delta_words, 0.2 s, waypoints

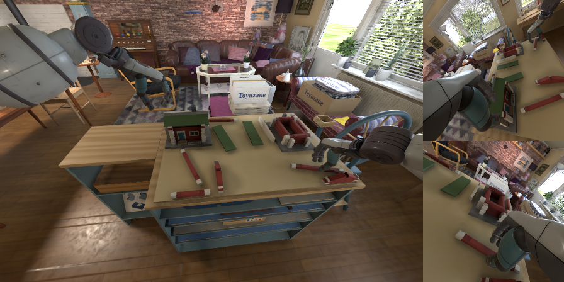R 475 497 406, 0 100 0, 14 0 99, 31, tips 21 32 153, 30 83 155, 6 83 155. L -214 276 527, 0 100 0, -81 0 -59, 31, tips 21 -32 153, 30 -83 155, 6 -83 155. Base. Head -6 42. Camera 1415, 0 67 74, 100 0 0

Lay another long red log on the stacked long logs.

R down 7t500500500i500501500m500499500 L right 0 open 1t500501500i500500500m500500500 B500500500
